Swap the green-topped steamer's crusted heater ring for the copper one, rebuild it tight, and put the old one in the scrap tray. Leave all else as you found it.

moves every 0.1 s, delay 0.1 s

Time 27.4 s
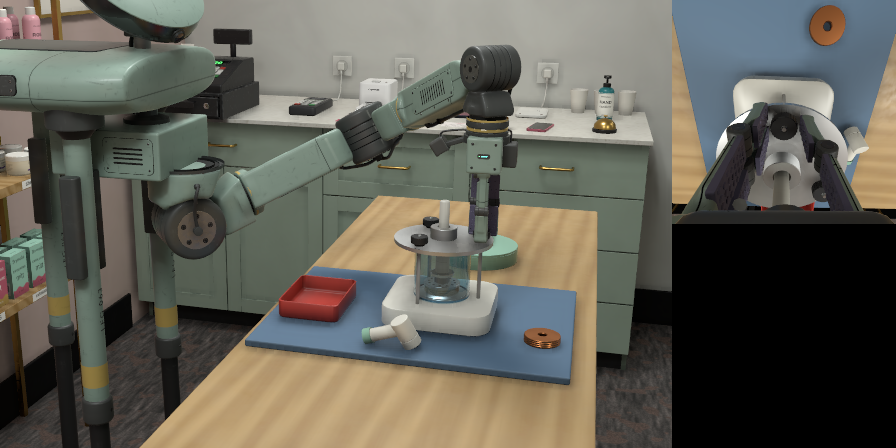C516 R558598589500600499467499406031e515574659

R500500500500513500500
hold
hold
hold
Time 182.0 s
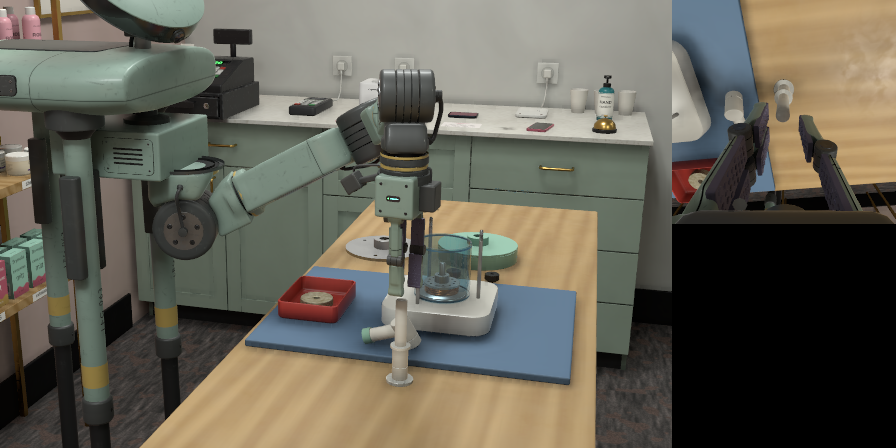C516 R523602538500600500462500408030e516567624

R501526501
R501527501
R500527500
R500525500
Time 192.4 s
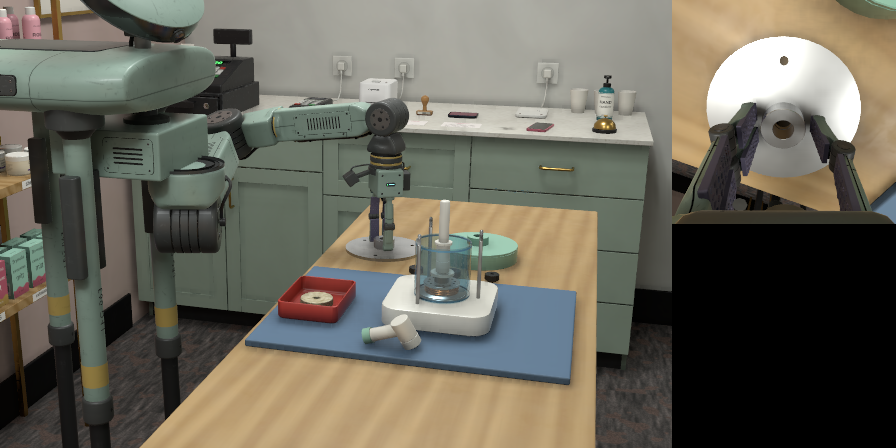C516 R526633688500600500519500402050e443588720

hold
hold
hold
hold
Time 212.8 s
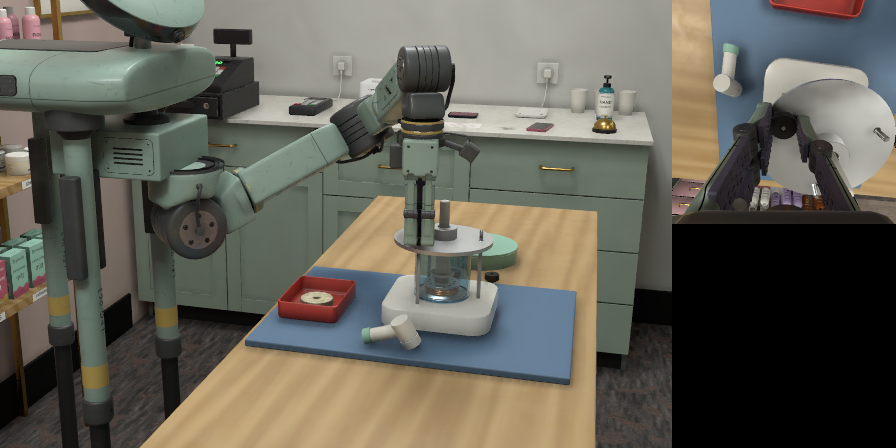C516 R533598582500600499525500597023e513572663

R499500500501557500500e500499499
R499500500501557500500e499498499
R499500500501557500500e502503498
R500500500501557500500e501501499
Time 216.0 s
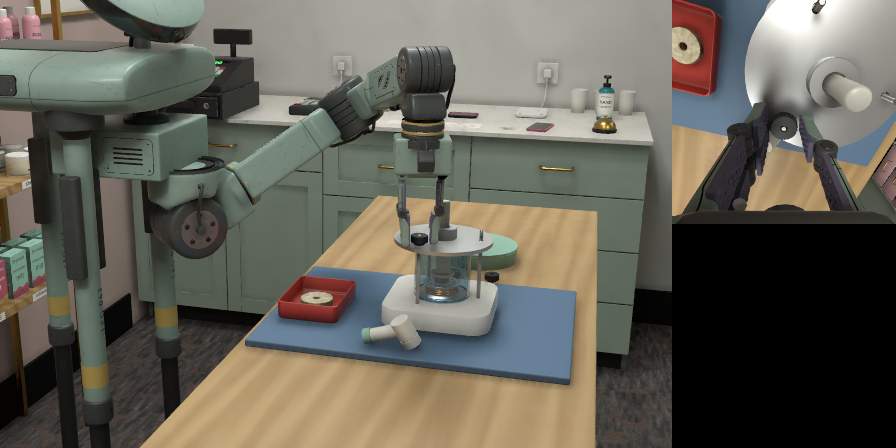C516 R533598582500600500600500509031e508564664

R500500500500444500500e501501500
R500500500500442499500e500501501
R500500500500443499500e500501501
R500500500500443499500e500500500
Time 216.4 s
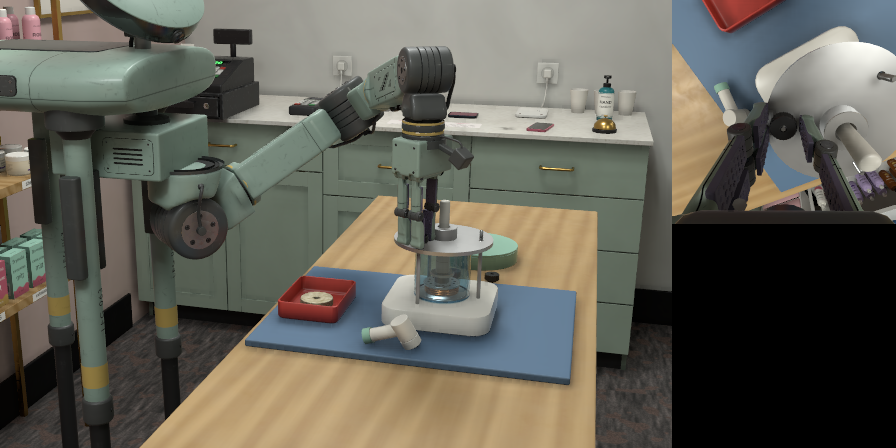C516 R533598582500600500561500579031e508564664

R500500500500442500500e498497501
R499500500500444500500e499499501
R499500500500443499500e502503500
R500500500500444499500e500500500
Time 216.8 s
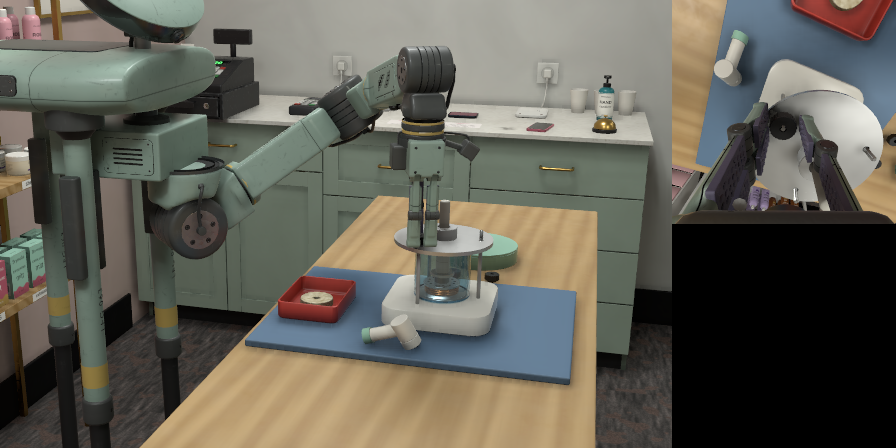C516 R533598582500600500481500598031e507564664

R500500500500444500500e500500500
R500500500500443500500e498497500
R500500499500446499500e500500500
R500500500500465499500
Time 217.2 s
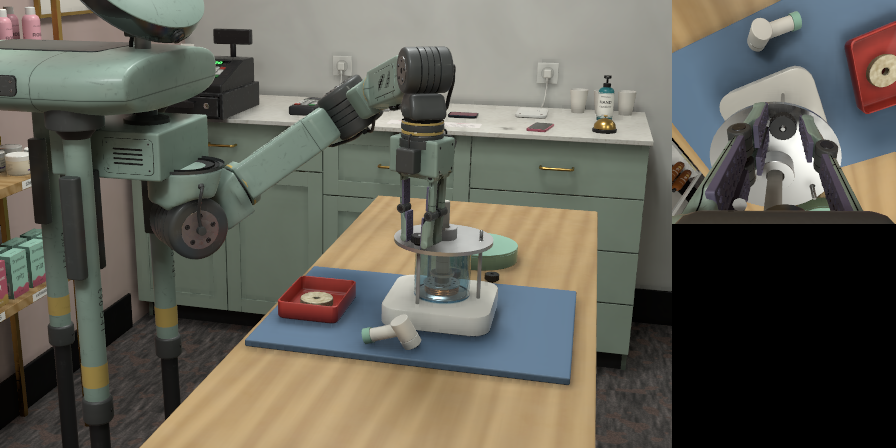C516 R533598582500600500415500552031e507564664

hold
hold
hold
R500500500500500500484
hold
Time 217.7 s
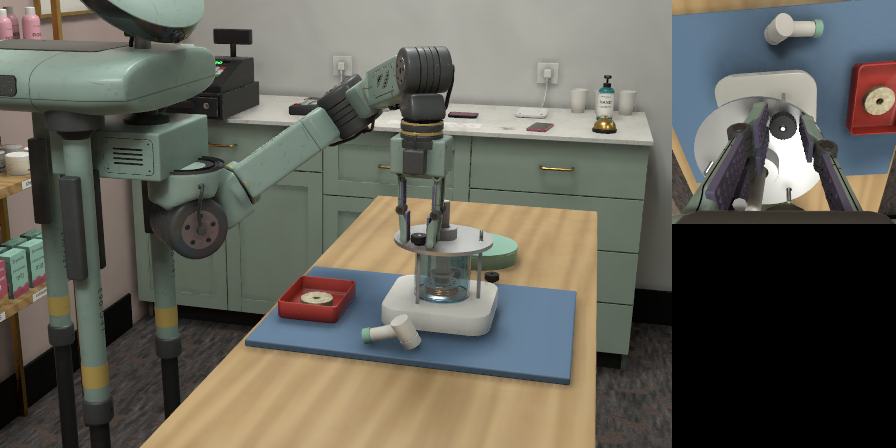C516 R533598582500600500406500534031e507563665

hold
hold
hold
hold
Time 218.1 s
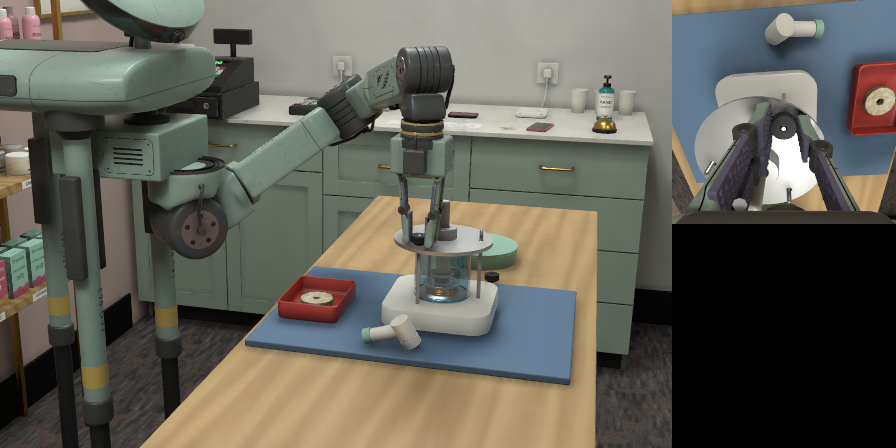C516 R533598582500600500406500534024e507563665

hold
hold
R500500500500513501500
R500500500500535501500
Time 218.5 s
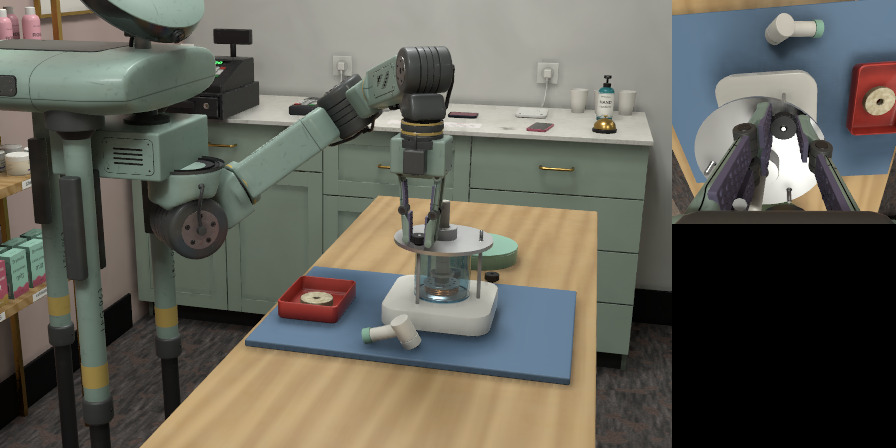C516 R533598582500600500407500536023e507563665

R500500500500550501500e515523496
R500500500500556501500
R500500500500556501500e508513496
R500500500501557501500e504506497
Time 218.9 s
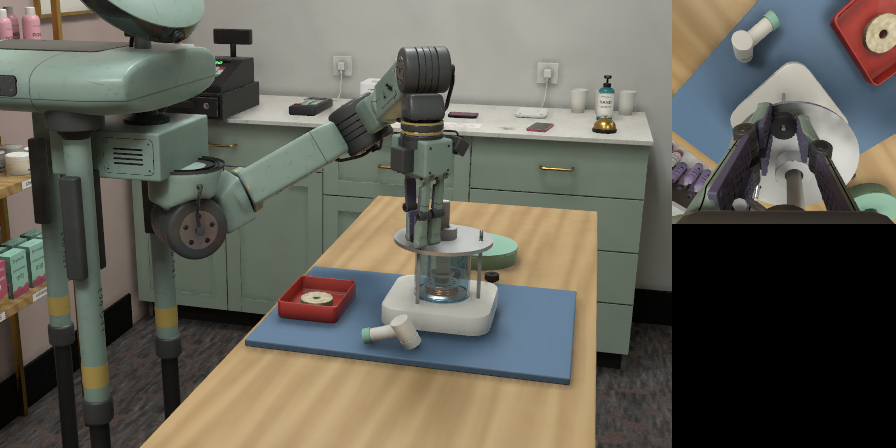C516 R533598582501600500454500589023e512571663

R500500500501557501500e501500499
R500500500501557501500e500499499
R500500500501558501500e500499498
R500500500501558500500e499498499
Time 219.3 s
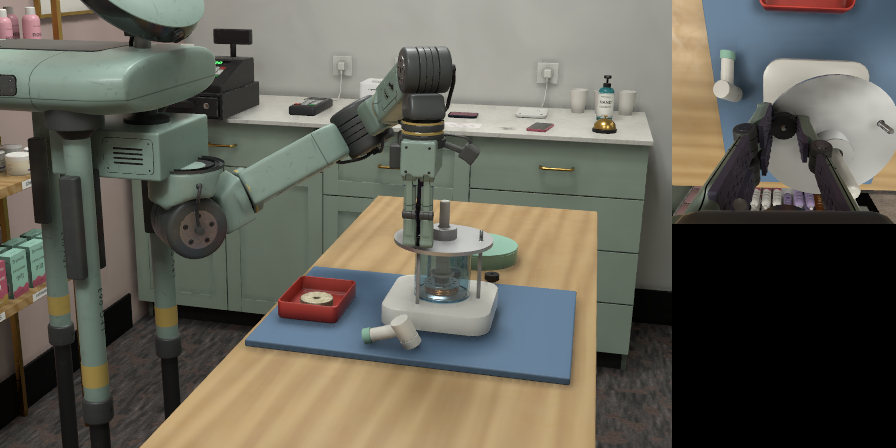C516 R533598582500600500535500594023e513572663

R500500500501557500500e501501499
R500500500501558500500e500499499
R500500500501557500500e499498499
R500500500501557500500e500499499
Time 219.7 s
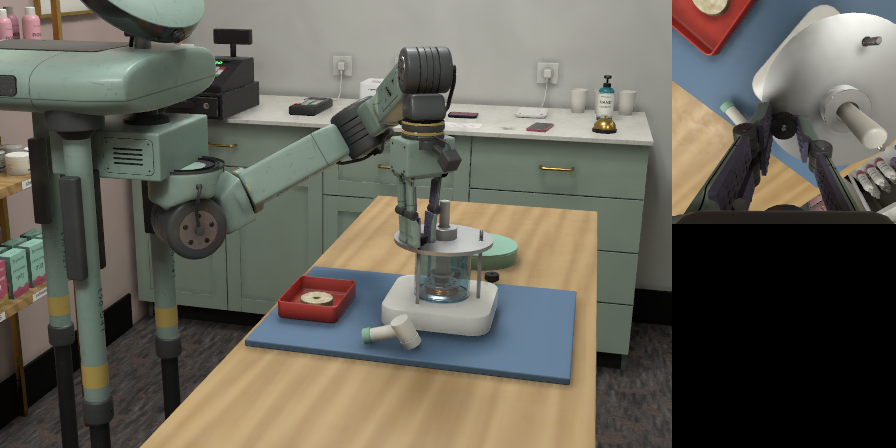C516 R533598582500600500593500536023e513573663

R500500500501557500500e499498500
R500500500501557500500e500499499
R500500500501557500500e499499500
R500500500501557501500e500499500
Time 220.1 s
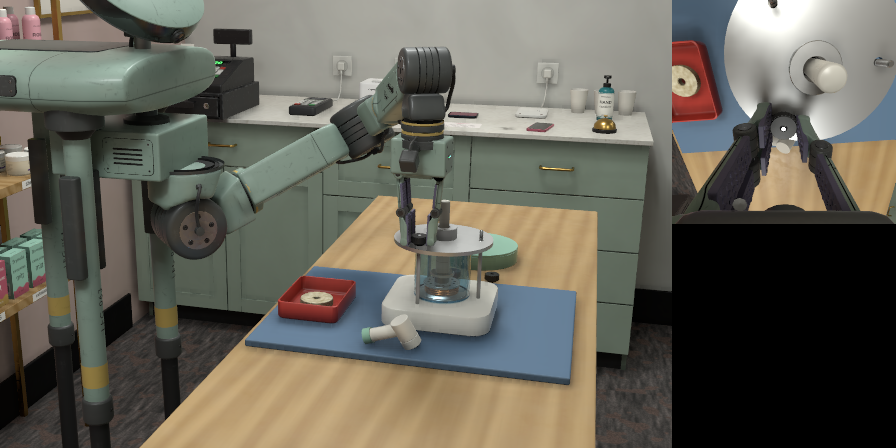C516 R533598582500600500590500456023e513572663

R500500500501558501500e501500499
R500500500501558501500e499498500
R500500500501558501500e502503497
R500500500501556501500e501501498
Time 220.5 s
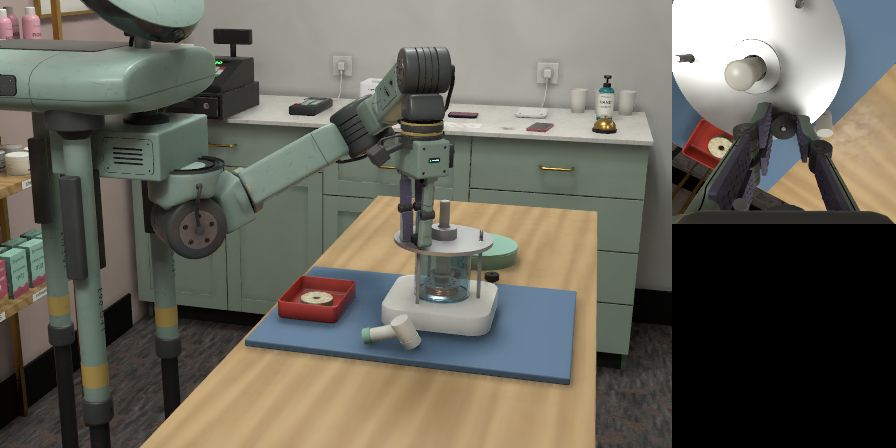C516 R533598582500600500526499403023e513572663

R500500500501556501500e502502498
R500500500501556500500e500499499
R500500500501545500510e501501498
R500500500501523500507
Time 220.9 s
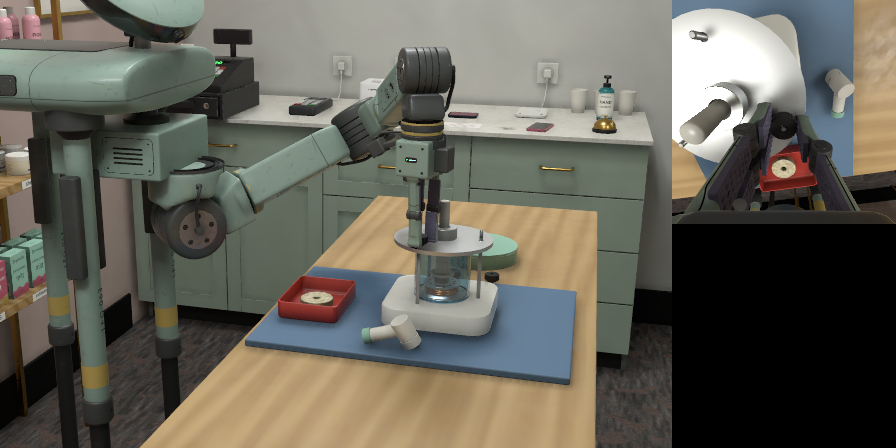C516 R533598582500600500448500415024e513573663

hold
hold
R500500500500488500500
R500500500500466500500
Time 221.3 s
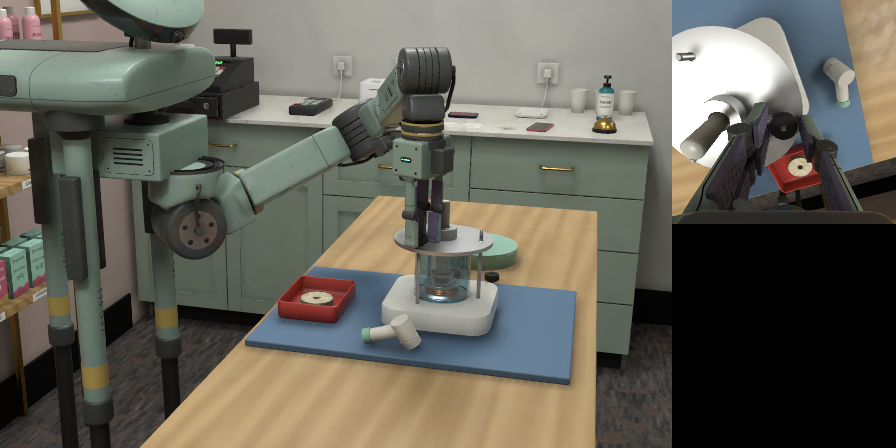C516 R533598582500600500440500420030e514574662

R500500500500450500500e487478505
R500500500500445499500
R500500500500445499500e488482504
R500500500500444499500e494492502
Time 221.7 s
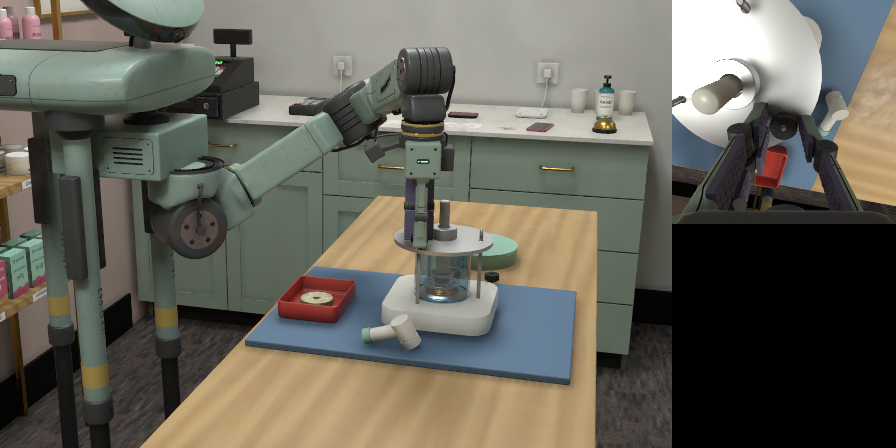C516 R533598582500600501506501400030e509566664

R501500500499444500500e500501500
R501500500499445500500e501502500
R500500500500444500500e500499500
R500500500500444499500e500500500
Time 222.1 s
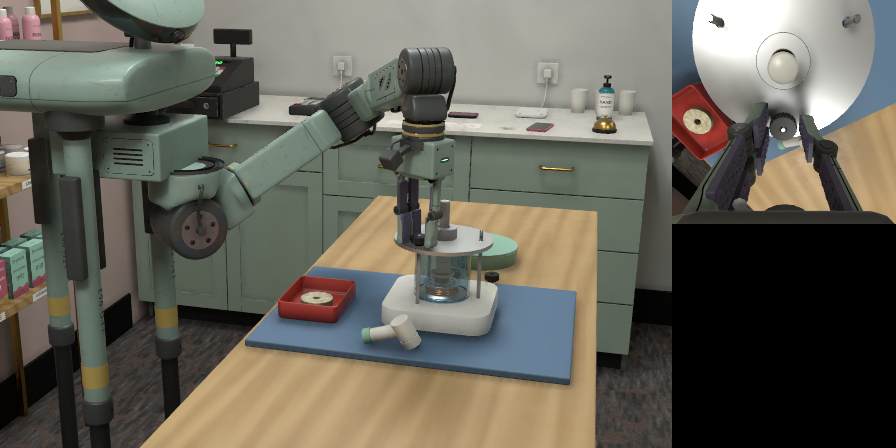C516 R533598582500600500577500436030e508565664

R500500500500444499500e498498501
R500500500500444500500e500501501
R500499500500444500500e500499500
R500500500500445499500e500500501
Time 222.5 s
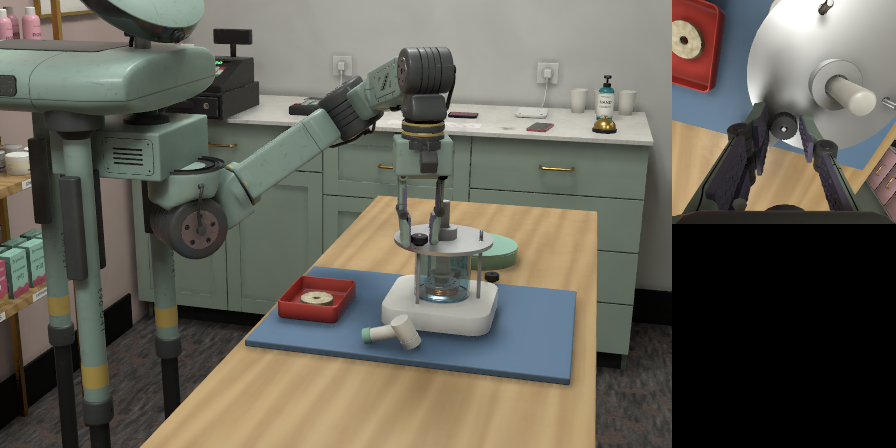C516 R533598582500600500599500513030e508564664

R500500501500445499500e501502501
R500500501500444500500e501503501
R500500500500444500500e499499500
R500500500500444499500e499499500
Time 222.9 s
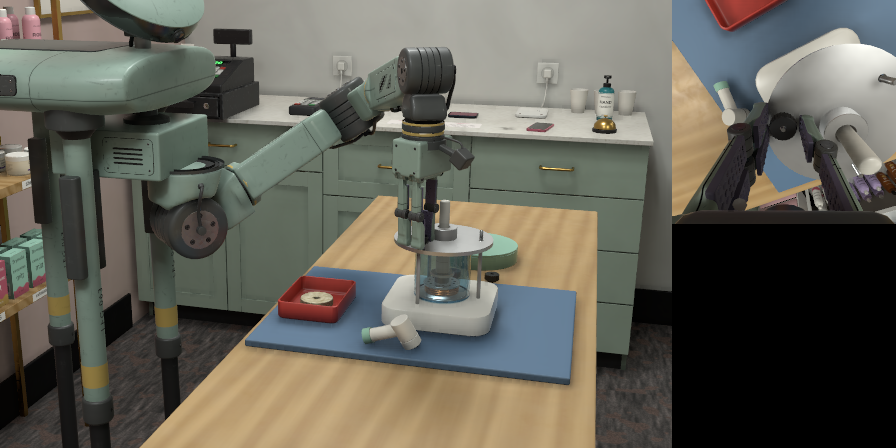C516 R533598582500600500558500581030e508564665

R500500500500445499500e501501500
R500500500500445500500e500501500
R499500500500444500500e501501500
R499500500500444499500e498498501
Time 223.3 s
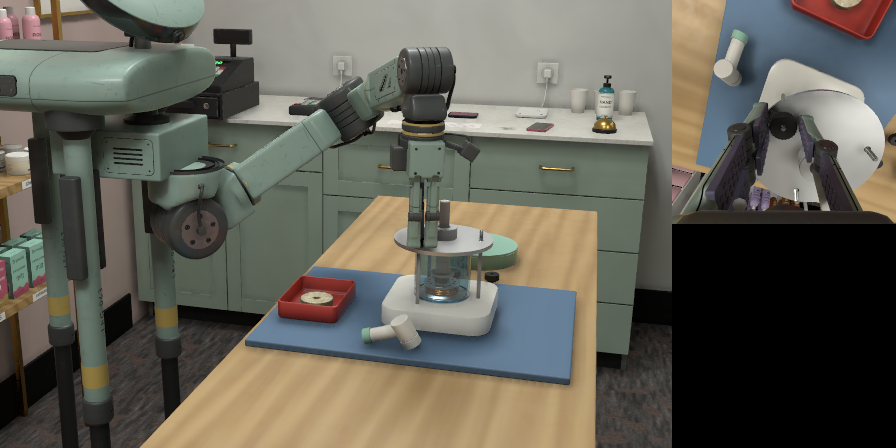C516 R533598582500600500481500598030e508564664

R500500500500457499500e499498500
R500500500500478500500
hold
hold
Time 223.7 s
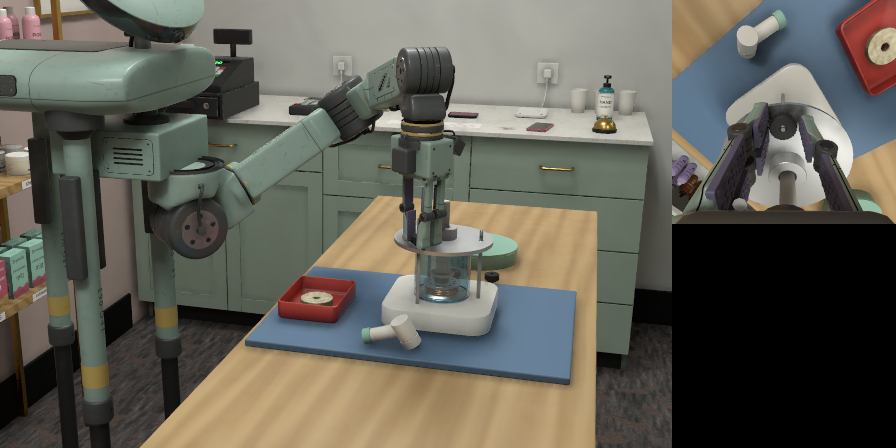C516 R533598582500600500436500577030e508564665

R500500500500501500484
hold
hold
hold
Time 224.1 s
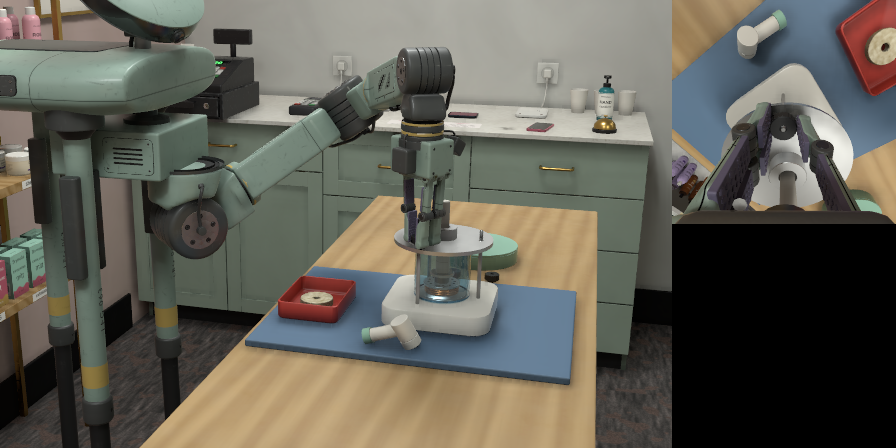C516 R533598582500600500436500577024e508564665

hold
hold
hold
hold
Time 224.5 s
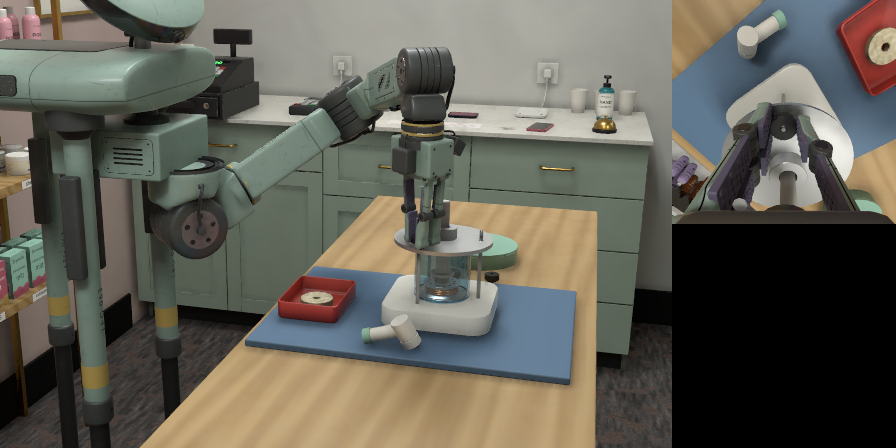C516 R533598582500600500436500577023e508564665

R500500500500504500500
R500500500500522500500
R500500500500543500500
R500500500500554501500
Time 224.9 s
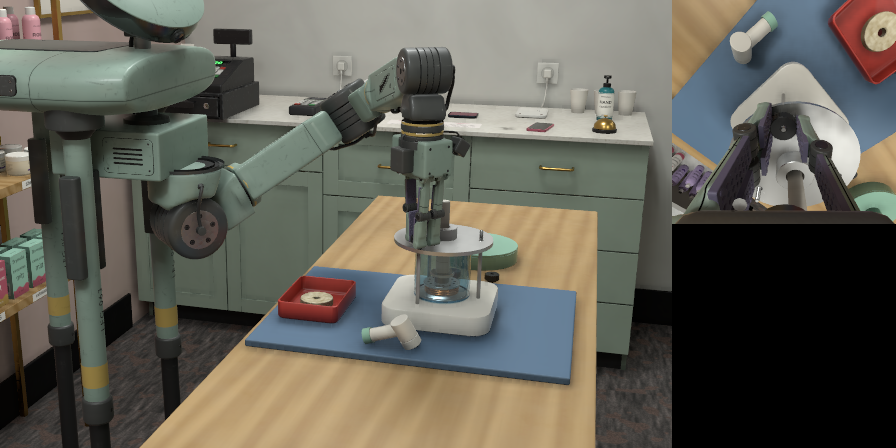C516 R533598582500600500454500589023e509565664

R500500500500556501500
R500500500500555501500e507511497
R500500500500555501500e501501499
R500500500500555500500e500500499
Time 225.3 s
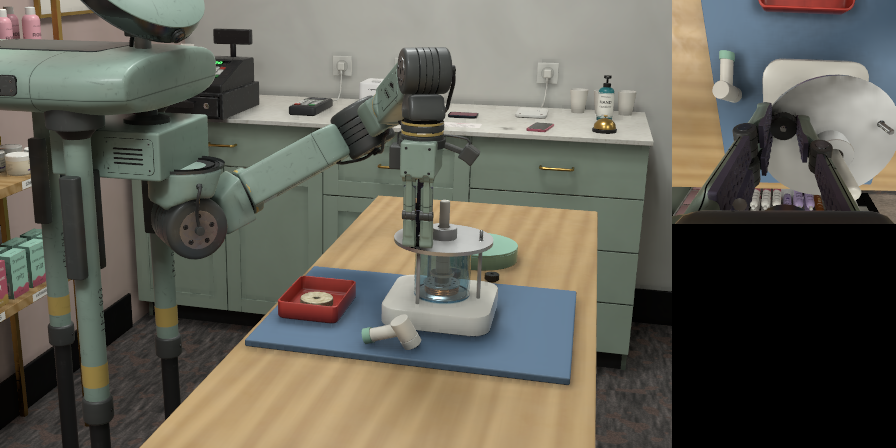C516 R533598582500600500534500594023e513573663

R500500500500556500500e499498500
R500500500501556501500e502502498
R500500500501555501500e501501499
R500500500500556501500e501501499
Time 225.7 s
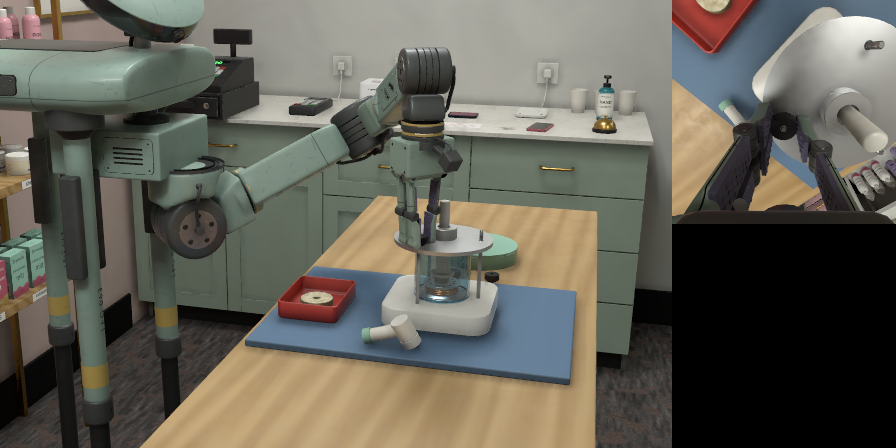C516 R533598582500600500592500540023e513573663

R500500500500556501500e499499501
R500500500500556501500e499498500
R500500500501555501500e501501499
R500500500501556501500e500499499
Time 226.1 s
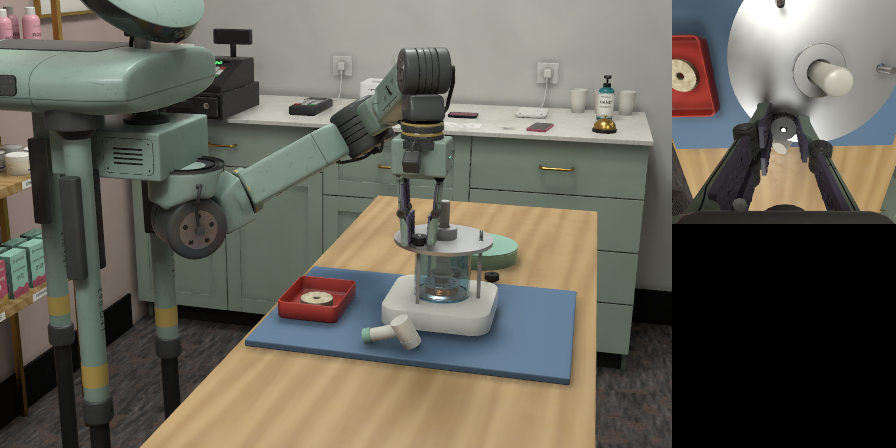C516 R533598582501600500592499461023e513572663

R500500500501556501500e502503498
R500500500501555501500e500500498
R500500500501556501500e501500498
R500500500501557501500e500499499
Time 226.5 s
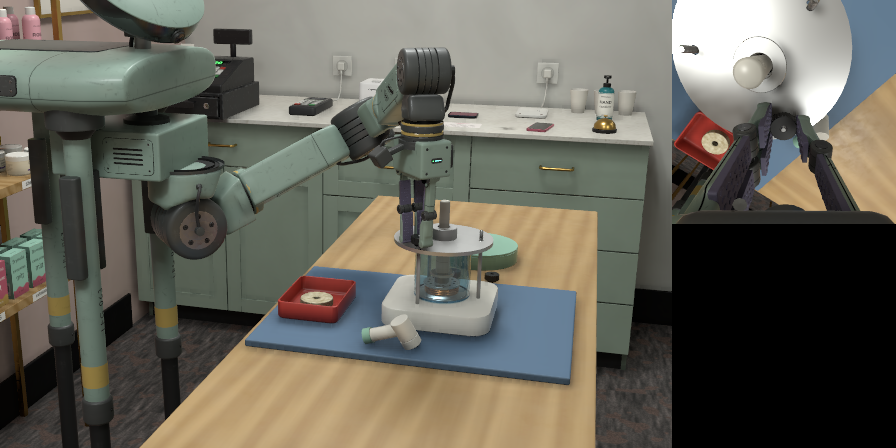C516 R533599582500600499535499406023e513573663

R500500500501556501500e499497499
R500500500501554500500e500499498
R500500500501551500500e498496499
R500500500501533500500e497494500
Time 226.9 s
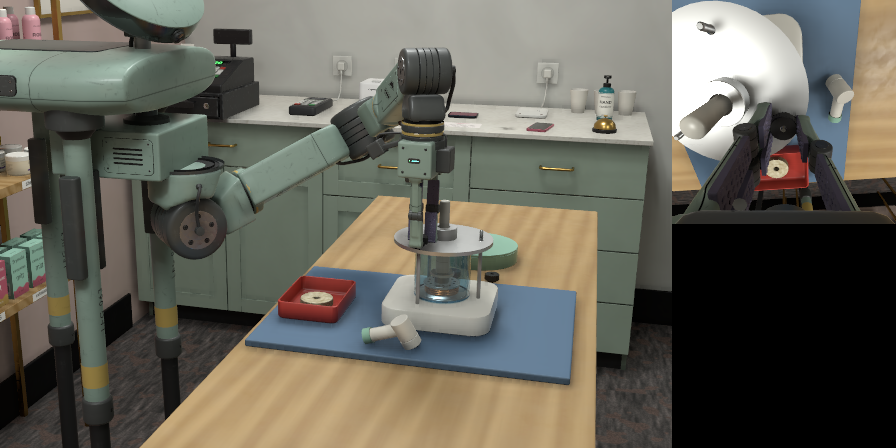C516 R533599582500600499456499410023e513573663

hold
hold
hold
R500500500501501500510
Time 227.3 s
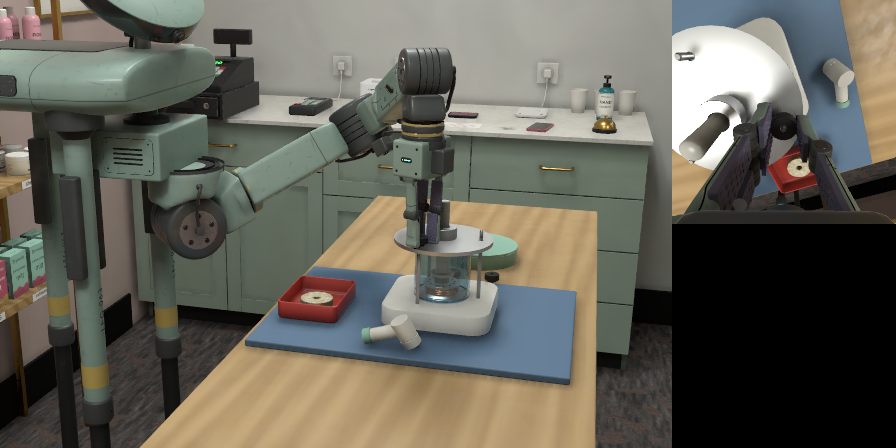C516 R533599582500600500439500421023e513572663

hold
hold
hold
hold
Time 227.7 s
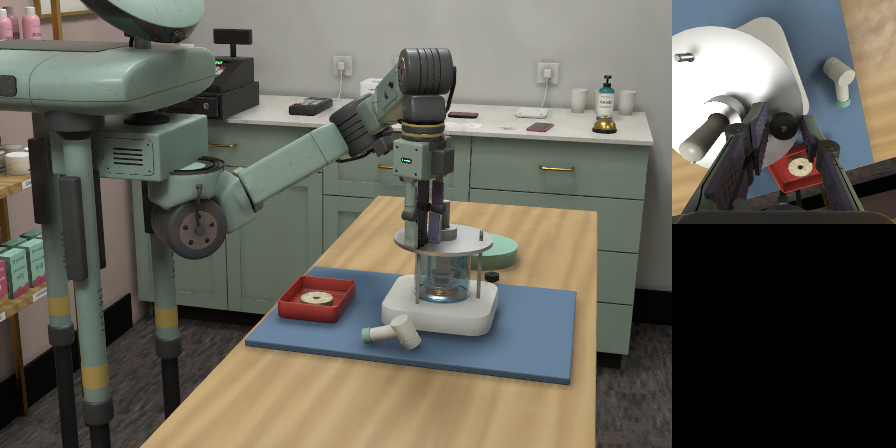C516 R533599582500600500438500421033e513572663

hold
R500488500
R500474501500499500500
R501460505500494500500
R505455512500487500500e485473498
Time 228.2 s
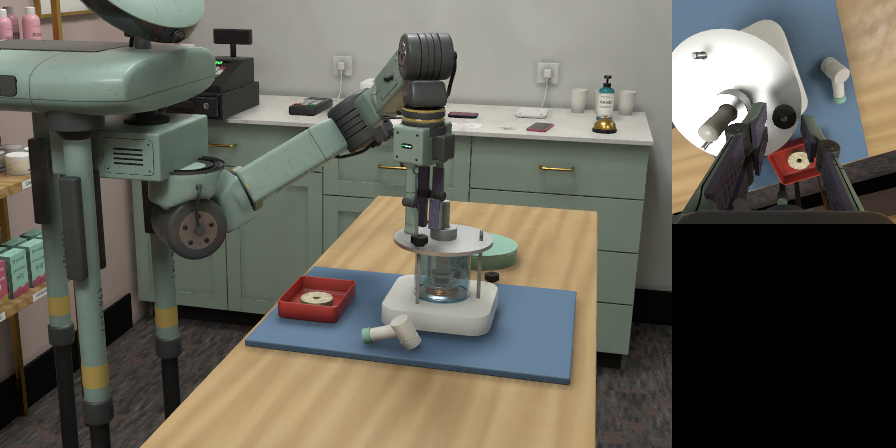C516 R533591583500600500439500420034e512569662

R509462525500475499500e479473510
R513475537500464499500e476479521
R517494546500457500500e476488530
R518510548500454500500
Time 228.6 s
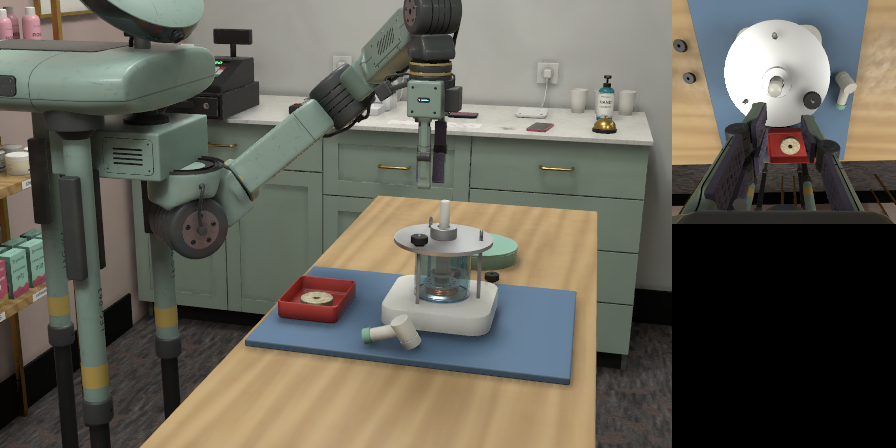C516 R537577594500600500477500403034e504559665

R517522547500454500500
R516528544500457500500
R516533542500459500500e489516532
R515537540501461500500e491519529
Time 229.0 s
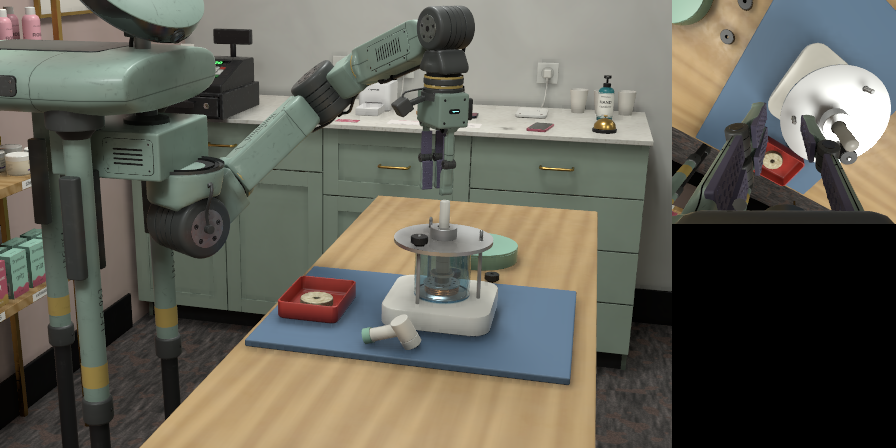C516 R544587614500600500541500409034e495559679

R514539537501463500500
R513539535500466499500
R512540533500468499500
R512543533500468500500
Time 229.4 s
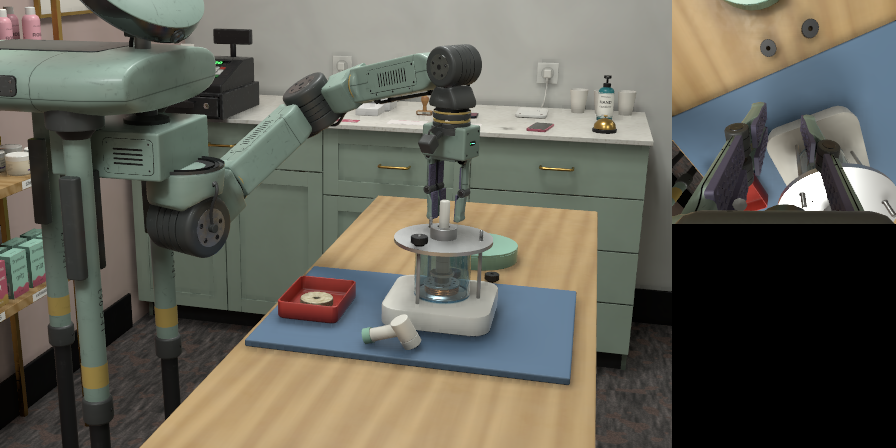C516 R550604630500600500582500443034e490566691

R511544531500470500500
R510543529500472500500e496525518
R508537524501477499500e498526516
R507528517501483499500
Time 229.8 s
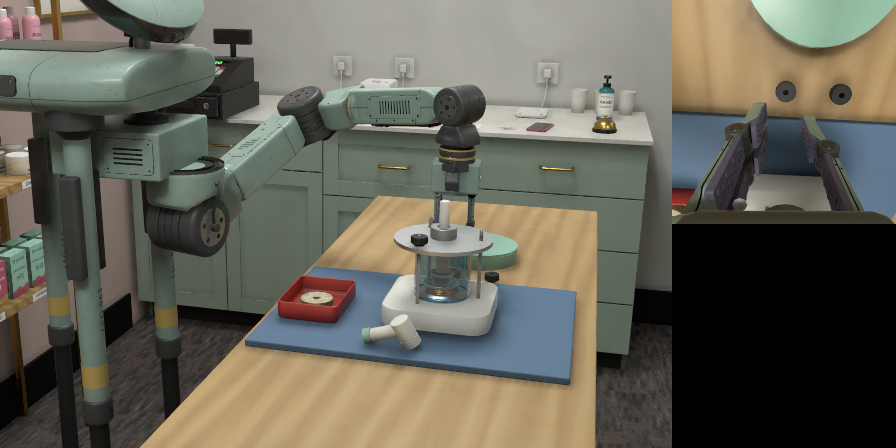C516 R555622643500600500598500482034e486573699

R503514509500491500500
R501505503500497500500
R500500500
hold
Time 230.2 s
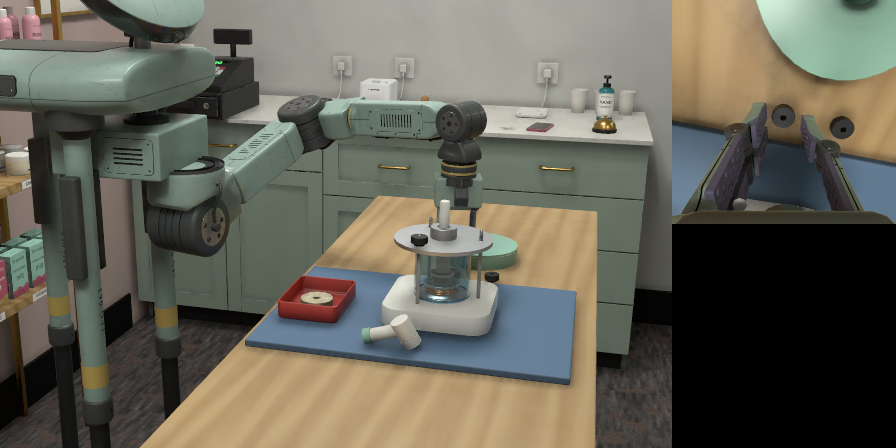C516 R556628646500600500600500494034e486578702

hold
hold
R500509500
R500517500
R500517500
